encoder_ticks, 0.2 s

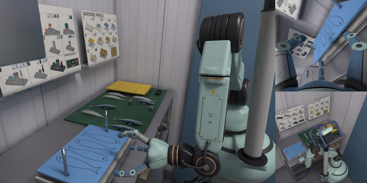R joints -75 42 125 -106 84 -12, 315 385 991, 98 3 -17, -17 0 -98, 117, tips 0 -54 147, 63 36 148, -63 36 147. Torso joints 280. Base. Camera 123 815 1381, 31 -88 -36, -94 -35 4
1199,2529,3474,841,3004,1912,117,0,-54,147,63,36,148,-63,36,147,280,0,0,2048

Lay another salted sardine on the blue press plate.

1223,2433,3511,889,2915,1881,107,0,-55,146,55,32,147,-54,32,147,280,0,0,2048
